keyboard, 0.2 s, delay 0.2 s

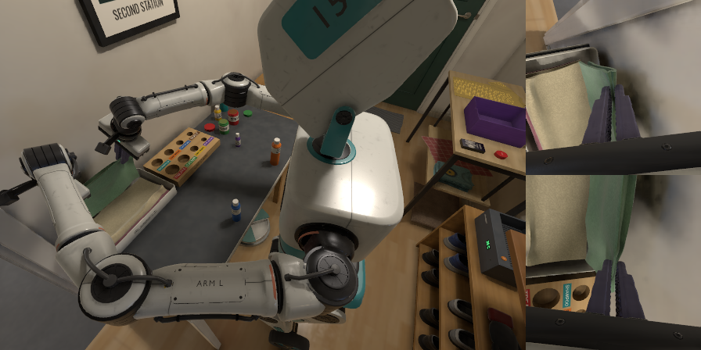R -429 563 545, -47 85 24, -76 -53 38, 7. L -516 562 378, -47 85 24, -76 -53 39, 7. Base. Camera 728, 4 75 66, 100 -5 0

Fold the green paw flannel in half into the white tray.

R> d8 f8 s4 l1 x1 L> d8 f7 s3 l1 x1
